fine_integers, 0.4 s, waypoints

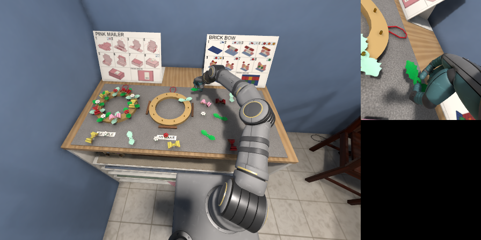R 676 94 902, 0 0 -100, 82 57 0, 5, tips 15 26 90, 15 51 91, 5 37 56. Base. Camera 13 163 1502, 58 3 -81, 6 -100 0
67632,9365,90223,14616,27803,46,535,1488,2641,8988,1494,5139,9140,545,3733,5571,0,0,0

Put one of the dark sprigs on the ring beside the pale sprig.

64751,20970,90812,10766,29502,7,153,1486,2856,8904,1501,4833,8987,545,3647,5690,16,-3,1
